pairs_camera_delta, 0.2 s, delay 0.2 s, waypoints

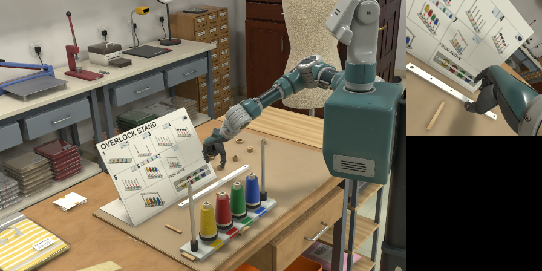R 42 99 1824, 5 92 40, -74 -23 63, 37, tips 15 11 124, 14 82 125, 6 43 74, -10 40 66, -22 39 60. Base. Camera 941, -6 -91 -40

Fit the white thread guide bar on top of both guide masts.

position x=+2 y=+3 z=+3 rotation rx=+0.2 ry=+0.3 rz=+0.2 thumb thumb_x=+0 thumb_y=+1 thumb_z=+0 index index_x=+0 index_y=+0 index_z=+0 middle middle_x=+0 middle_y=+0 middle_z=+0 ring ring_x=+0 ring_y=+0 ring_z=-1 little little_x=+0 little_y=+0 little_z=-1 | base forward=+0 left=+0 turn_left=+0.0
